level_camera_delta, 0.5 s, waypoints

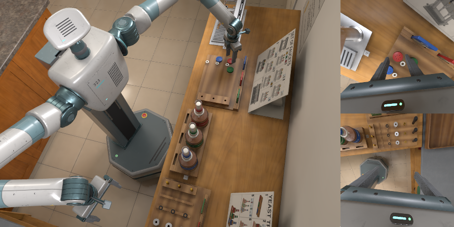R -383 961 124, 0 100 0, -52 0 -85, 128. L 200 1294 1022, 0 100 0, 40 0 -92, 58. Base. Camera 1345, -13 89 45, 99 14 0

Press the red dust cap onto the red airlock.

R500500499500500500500 L499503497 B500500500
